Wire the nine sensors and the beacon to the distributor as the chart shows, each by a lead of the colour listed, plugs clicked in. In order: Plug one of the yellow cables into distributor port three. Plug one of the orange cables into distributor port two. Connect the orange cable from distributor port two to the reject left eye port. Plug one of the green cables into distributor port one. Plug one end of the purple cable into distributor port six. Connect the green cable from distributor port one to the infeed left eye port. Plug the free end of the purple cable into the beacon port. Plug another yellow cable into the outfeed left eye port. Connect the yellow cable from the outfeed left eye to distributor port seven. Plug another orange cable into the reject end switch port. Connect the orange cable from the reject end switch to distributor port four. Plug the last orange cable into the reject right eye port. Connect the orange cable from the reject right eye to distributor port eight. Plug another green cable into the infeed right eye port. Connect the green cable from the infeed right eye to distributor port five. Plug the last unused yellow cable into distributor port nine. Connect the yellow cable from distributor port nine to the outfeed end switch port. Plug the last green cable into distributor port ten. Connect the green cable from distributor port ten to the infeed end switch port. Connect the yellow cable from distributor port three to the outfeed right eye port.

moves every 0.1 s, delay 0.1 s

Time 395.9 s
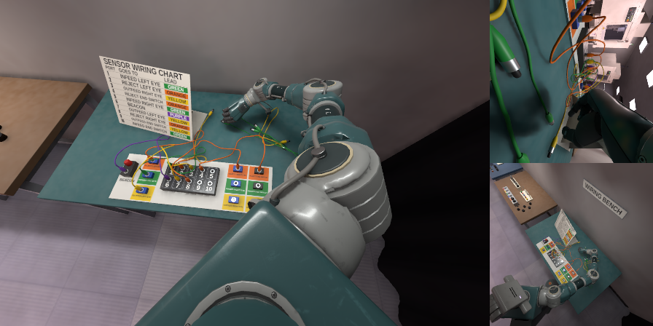C564 R477661390430563533457500410011t515528624i515565626m506543574r490540566l479539559e552585337 E456564

R502518500496500502500
R502522500496500502500
R502520500498500501500
R501516498499500500500
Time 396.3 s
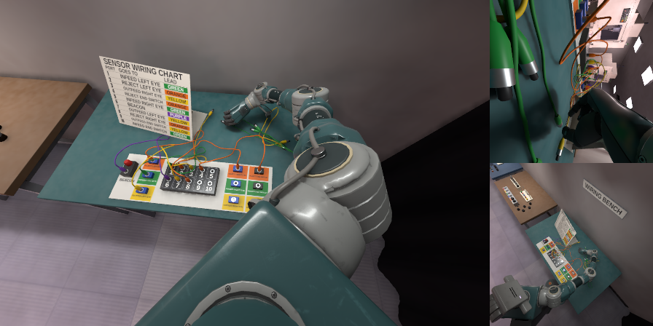C564 R478667391429563530457495410011t515528624i515565626m506543574r490540566l479539559e544591336 E456564

R500511497
R500505497500500500500
hold
Rt504499501
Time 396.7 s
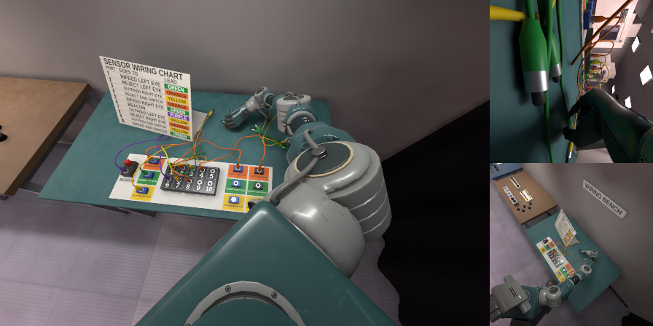C564 R478672391428563529457493410010t512529624i515565626m506543574r490540566l479539559e535595335 E456564

hold
Rt504501501i500497500
Rt503504500i500495500
Rt503505500i500494500
Rt503506500i501494500
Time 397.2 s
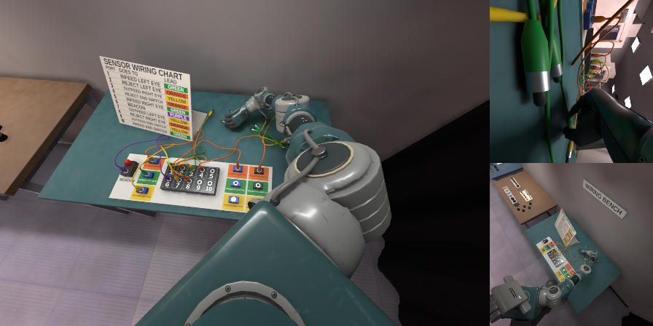C564 R478672392428563530457494410008t512530624i515564626m506543574r490540566l479539559e534596336 E456564

Ri501493500
Rt503505500i501492499
Rt503503499i501494498
Rt503508497i502490496m500500498r500500498l500500499
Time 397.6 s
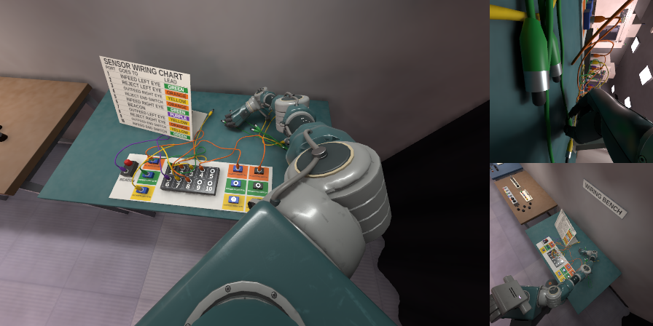C564 R478672392428563529457493410003t513533625i515560627m506543574r490540566l479539559e534596336 E456564

Rt503513496i502486495m500500497r500500497l500500497
Rt503514496l501500497
Ri502486495m500500497r500500497
Rm500500497r500500497l501501498
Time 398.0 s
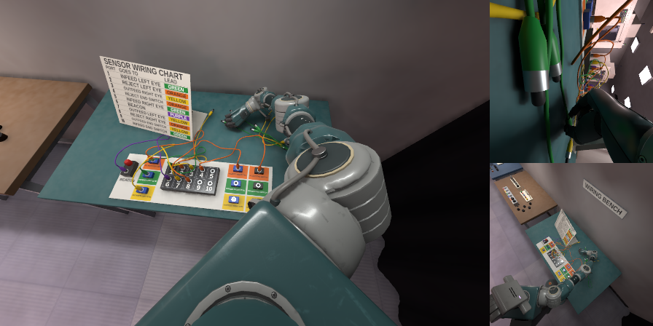C564 R478672391428563529458493410001t513535624i516559626m506544572r490540563l479539557e534596336 E456564

Rm500500497l500500498
Rm500500497r500500497l500500498
Rm500500497l500500498
Rm500500497r500501497l500501498
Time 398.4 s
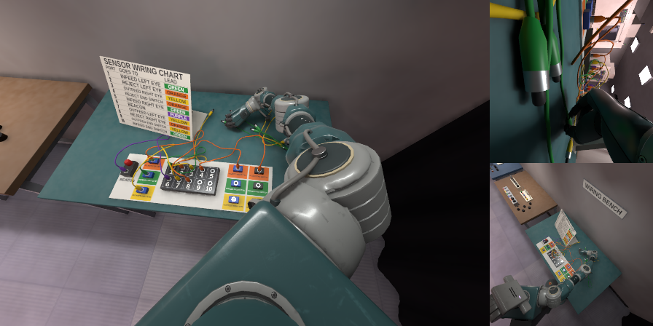C564 R478672391428563529458493410001t513535624i516559626m506544569r491540560l479540555e534596336 E456564

hold
Rm500500497l500501498
Rr499501498
hold
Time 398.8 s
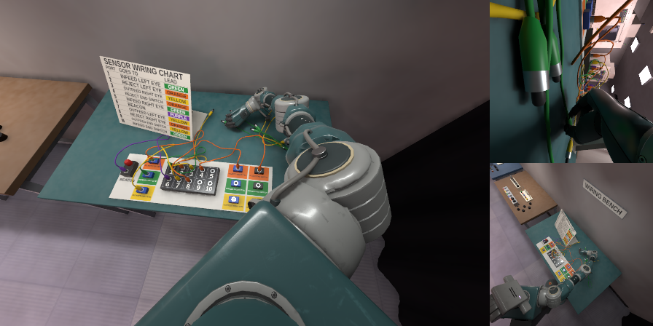C564 R478672391428563529458493410002t513535624i516559626m506544565r491541558l479541552e534596336 E456564

Rm500501498r499501499l500501499
hold
Rr500502499
hold
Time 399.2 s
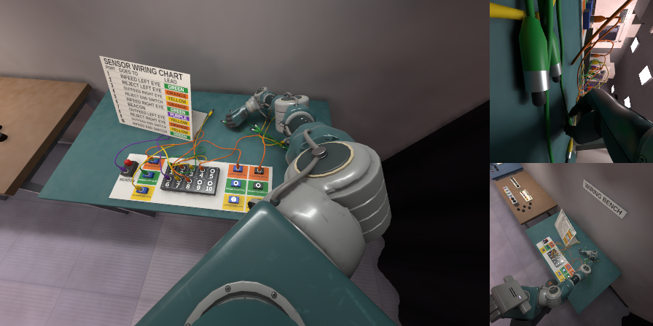C564 R478672391428563529458493410002t513535624i516559626m506545563r490542556l478542551e534596336 E456564

hold
hold
hold
hold
